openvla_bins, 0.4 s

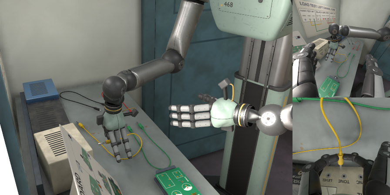R -128 166 1082, -10 85 51, 51 49 -71, 6, tips 0 -14 127, 23 99 132, 0 9 129, -23 107 125. L 126 24 855, -77 -13 63, 63 -35 69, 126, tips 0 76 145, 23 -74 147, 0 -74 147, -23 -74 147. Base. Camera 691, 0 -89 -45

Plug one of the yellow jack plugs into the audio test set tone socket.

111 145 121 133 128 123 0 128 128 128 128 128 128 128 128 128 128 128 128 128 128 128 128 128 128 255 128 128 128 128 128 128 128 128 128 128 128 128 128 128 128
